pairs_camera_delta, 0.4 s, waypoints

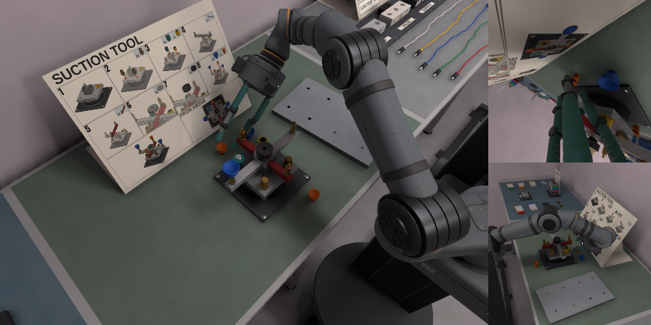R -45 -65 805, -51 83 21, 44 5 90, 45. Camera 675, 0 -58 -82

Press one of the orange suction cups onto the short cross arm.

position x=-12 y=+17 z=+8 rotation rx=+0.1 ry=-0.1 rz=-0.1 grip=-1
